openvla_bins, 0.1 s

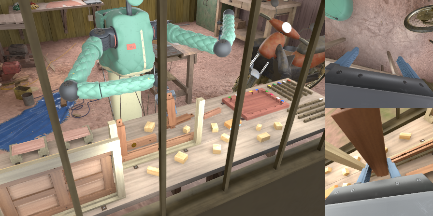R 47 27 1529, 30 90 -30, -95 26 -15, 43. L 522 -559 2288, 0 84 54, 86 -27 43, 110. Base. Camera 1038, 0 -84 -54

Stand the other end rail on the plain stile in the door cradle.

146 128 129 120 120 127 78 128 128 128 128 128 128 255 128 128 128
